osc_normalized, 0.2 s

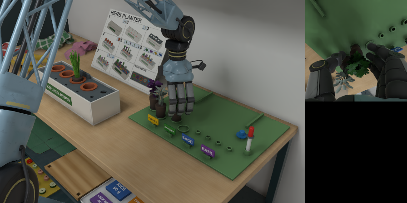R 741 -160 77, -6 -3 -100, -87 -48 6, 60, tips 0 -43 176, 30 40 178, 0 40 179, -30 40 178. Base. Camera -190 -374 662, 81 27 -51, 31 -95 0

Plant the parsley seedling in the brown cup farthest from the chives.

[-0.002, -0.001, -0.051, 0.000, 0.000, 0.000, 0.25, 0.000, 0.007, -0.003, 0.000, 0.000, 0.000, 0.000, 0.000, 0.000, 0.000, 0.000, 0.000, 0.000, 0.000, 0.000]
